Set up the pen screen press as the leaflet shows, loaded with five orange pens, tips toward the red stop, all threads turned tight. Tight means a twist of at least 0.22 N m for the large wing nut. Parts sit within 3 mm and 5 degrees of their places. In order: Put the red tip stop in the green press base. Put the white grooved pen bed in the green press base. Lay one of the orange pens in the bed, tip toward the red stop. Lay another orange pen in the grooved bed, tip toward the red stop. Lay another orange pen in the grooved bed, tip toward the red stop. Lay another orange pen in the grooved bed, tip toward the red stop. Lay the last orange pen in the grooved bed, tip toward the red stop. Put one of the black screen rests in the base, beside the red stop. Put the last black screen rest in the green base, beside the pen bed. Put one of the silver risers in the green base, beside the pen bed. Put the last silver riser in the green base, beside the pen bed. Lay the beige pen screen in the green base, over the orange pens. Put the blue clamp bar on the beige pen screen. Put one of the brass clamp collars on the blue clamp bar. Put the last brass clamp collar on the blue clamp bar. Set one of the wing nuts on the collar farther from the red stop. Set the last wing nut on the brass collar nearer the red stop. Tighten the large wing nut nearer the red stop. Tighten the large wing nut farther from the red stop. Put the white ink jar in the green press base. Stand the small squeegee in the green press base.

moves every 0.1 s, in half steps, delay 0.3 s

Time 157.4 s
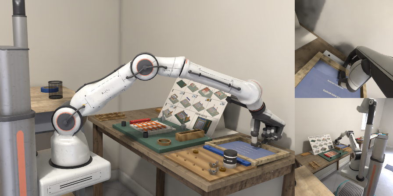C511 R625611570502600502584497554007t524546655i526584656m509564589r486560580l469560573e497526547

Rt500496500m500499508r500499502l499500504
Rt500498499i498505500m500497511r500498508l500498505
Rt500501499m500498511l502497508
R498496500t500500499i499502500m500500508l502496505
R498492500t499494500i499507500m500501505r500500503l501499503
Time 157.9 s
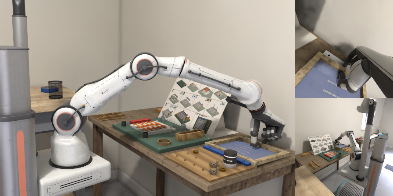C511 R625611570502600502584497555013t524542656i526588656m509563590r486559581l469559574e497526547

R498486500t498488504i498512504r500500503l500500503
R500482502498500502500t495489507i498509506
R502482504496500504500i498507506r500500503
R505486508495500508500r500500503l501499501
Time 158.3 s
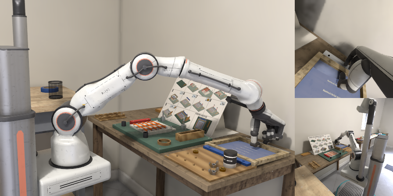C511 R625611570502600502584497555015t524541654i524593656m509561603r486557588l470556581e497526547

R509486509493500511500t500499502
R511488509493500511500t500499501
R507492510493500511500
R504494506495500508500t502499500
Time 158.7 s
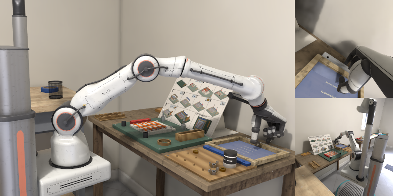C511 R625608571500600500584500555033t520529661i522604663m509562605r486557592l469556584e499528548

R502496504496500504500
R498496500498500502500t502500500
hold
R498496500
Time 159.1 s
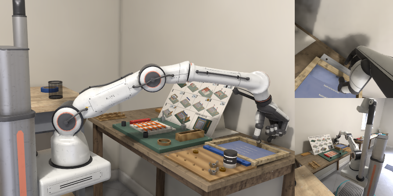C511 R627606573491600495583510554034t520528662i522605663m509562605r486557593l470555584e505538550

hold
hold
R498502500500498498500
R496508500502496496500
